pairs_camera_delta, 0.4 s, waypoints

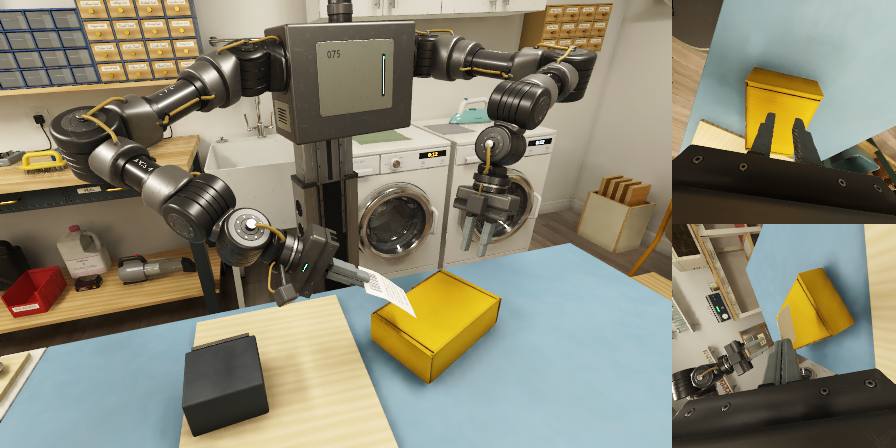R 43 93 597, 88 35 31, -45 81 37, 0. L 285 49 722, -15 95 26, 63 29 -72, 25. Base. Camera 1304, -5 -89 -45

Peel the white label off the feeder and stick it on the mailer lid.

R: position x=+55 y=-3 z=+6 rotation rx=-1.2 ry=-15.5 rz=-9.1 | L: position x=+0 y=+0 z=+0 | base forward=+0 left=+0 turn_left=+0.0
